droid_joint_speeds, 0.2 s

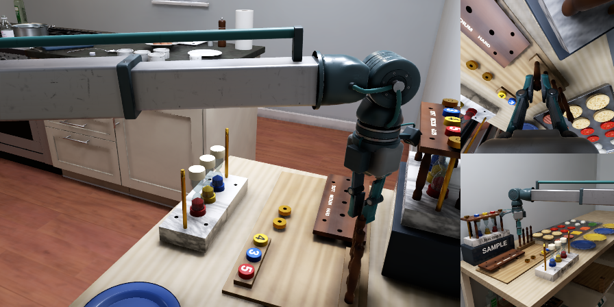R joints -23 93 241 241 0 -93 -34, 917 367 125, 0 0 -100, 84 -54 0, 13. Torso joints 692. Base. Camera 936 -220 488, -37 82 -43, 91 42 1

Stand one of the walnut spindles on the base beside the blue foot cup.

[0.00, 0.01, 0.001, 0.001, 0.00, -0.01, 0.00, 1.00, 0.000, 0.000, 0.000, 0.00]
